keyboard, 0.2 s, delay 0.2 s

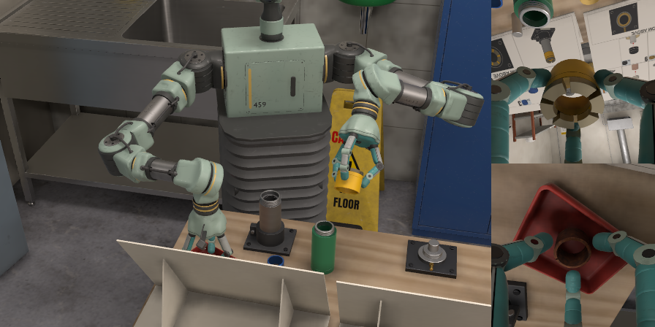R -114 1114 1269, 0 100 0, -82 0 57, 48, tips 0 -32 147, 27 16 147, -28 16 146. L 217 900 1286, -26 66 -71, 96 25 -13, 51, tips 0 32 145, 29 -17 146, -30 -17 146. Camera 1151, -1 55 83, 100 2 0

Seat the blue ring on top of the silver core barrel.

R> d18 r24 s9 k9 e4 l7 L> x15
